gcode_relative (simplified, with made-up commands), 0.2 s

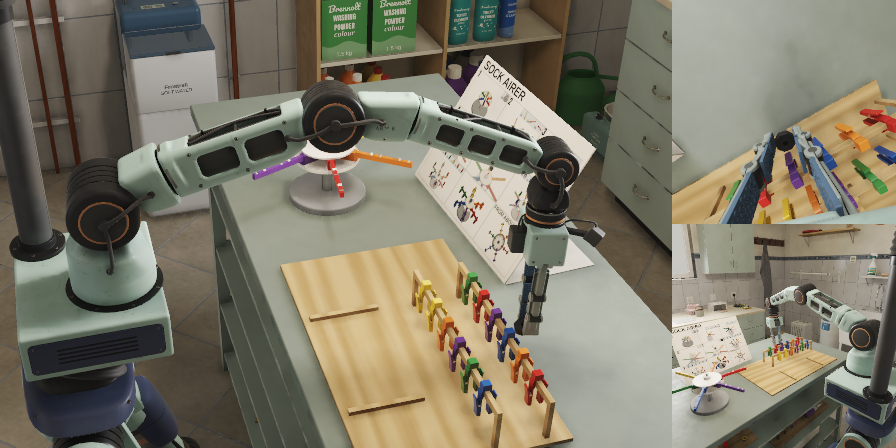R 683 -138 929, -7 -9 -99, -24 -96 10, 29. Base. Camera 3 -1294 1980, 24 80 -55, 96 -28 0

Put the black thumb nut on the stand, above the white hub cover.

G91 G1 X-1.9 Y4.2 Z37.8 A0.0 B-0.3 C0.0 S0.0
